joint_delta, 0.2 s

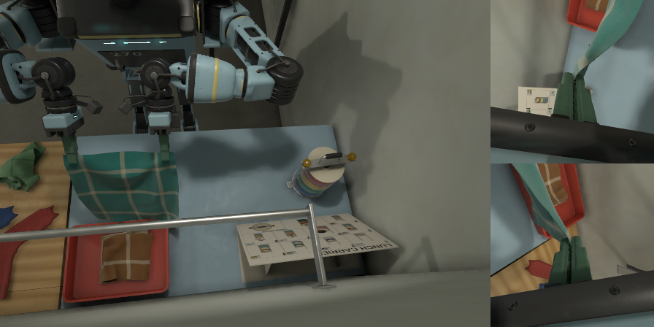R joints 131 44 -84 133 61 -94 -1, 492 -160 332, 73 -2 -69, 69 -2 73, 2. L joints 129 28 -83 125 59 -97 2, 501 69 332, 73 -2 -69, -69 2 -73, 2. Torso joints 407. Base. Camera 831 164 1106, -35 14 -93, 12 99 10

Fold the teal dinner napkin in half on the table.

R510480521490603478509498 L513518517507603497497503
